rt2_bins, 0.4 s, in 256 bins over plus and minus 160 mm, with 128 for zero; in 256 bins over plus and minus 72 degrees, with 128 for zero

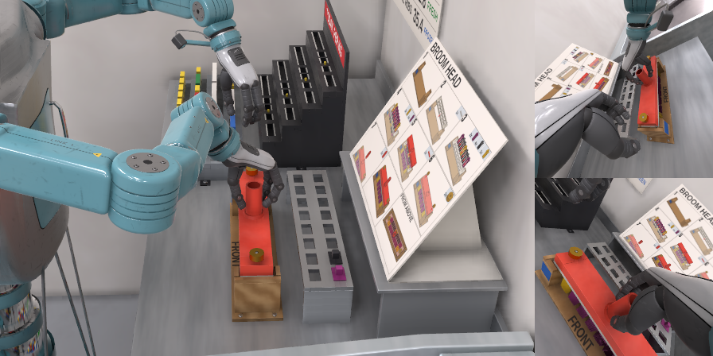R 508 -14 136, 0 0 -100, 96 27 0, 28, tips 12 24 124, 25 65 125, 5 69 126. L 487 186 213, 0 0 -100, -62 79 0, 40, tips 15 -19 124, 24 -74 125, 6 -74 125. Base. Camera 461 -1185 899, 5 85 -52, 100 -5 2

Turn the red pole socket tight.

0 128 121 168 128 128 131 145 130 125 128 127 133 128 129 131 127 128 128 128 128 128 128 149 128 128 128 128 128 128 128 128 128 128 128 128
